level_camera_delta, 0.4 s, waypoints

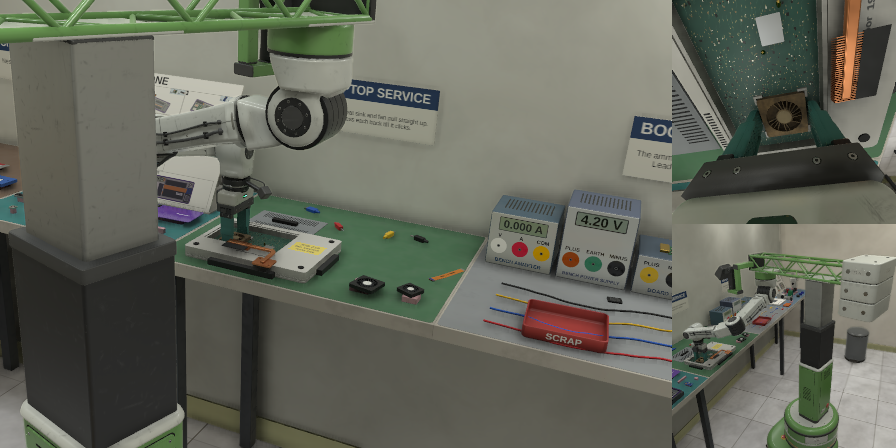R -207 672 1677, 0 100 0, -38 0 -92, 65. Base. Camera 696, 2 35 94, 100 -6 0

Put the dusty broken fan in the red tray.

R500501500500500500483 B500500500
